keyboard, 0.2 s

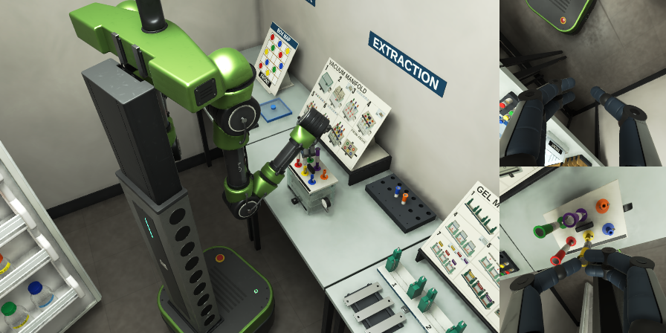R 125 1084 1143, -2 99 12, 16 13 -98, 3, tips 0 -10 129, 12 10 130, -12 10 130. L -495 1202 1508, 13 99 -4, -95 14 27, 22, tips 0 20 146, 12 -19 146, -12 -18 146. Base. Camera 2148, -5 71 70, 100 7 0

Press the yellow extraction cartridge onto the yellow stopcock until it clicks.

R> x3 thumb 0 -1 0
